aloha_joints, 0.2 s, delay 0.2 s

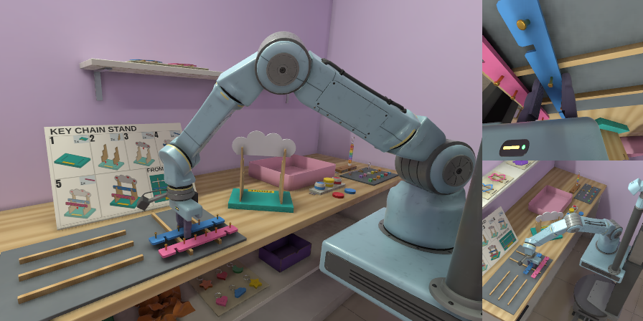R joints -59 56 -24 88 17 50 99, 479 404 808, 0 0 -100, 100 -2 0, 29. Torso joints 508. Base. Camera -99 691 1151, 74 -62 -24, -64 -77 3
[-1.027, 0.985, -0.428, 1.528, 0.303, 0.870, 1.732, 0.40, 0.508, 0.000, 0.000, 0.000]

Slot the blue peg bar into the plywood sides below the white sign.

[-0.956, 0.857, -0.375, 1.565, 0.261, 0.913, 1.571, 0.01, 0.508, 0.000, 0.000, 0.000]
